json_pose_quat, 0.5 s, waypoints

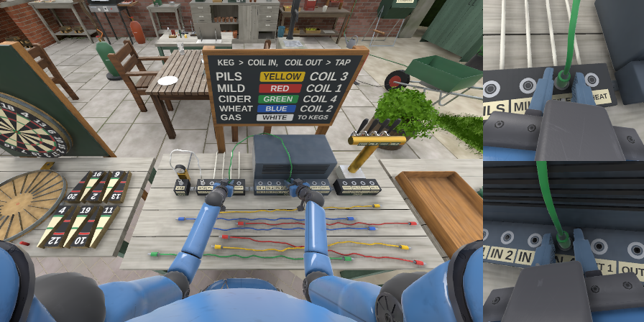R 612 -259 83, 77 22 -60, 26 -96 0, 29. L 612 66 85, 78 -21 -59, -26 -97 0, 29. Base. Head 0 50. Camera 107 0 877, 64 0 -77, 0 -100 0
{"right": {"position": [0.612, -0.259, 0.083], "rotation": [0.062, -0.885, -0.118, -0.446], "gripper": 0.029}, "left": {"position": [0.612, 0.066, 0.085], "rotation": [0.060, 0.884, -0.114, 0.449], "gripper": 0.029}, "base": [0.000, 0.000, 0.000], "head": [-0.001, 0.880]}

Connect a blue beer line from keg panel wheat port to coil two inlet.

{"right": {"position": [0.508, -0.328, 0.105], "rotation": [-0.029, -0.910, -0.317, -0.265]}, "left": {"position": [0.507, 0.122, 0.106], "rotation": [-0.032, 0.909, -0.316, 0.268]}, "head": [0.000, 0.880]}
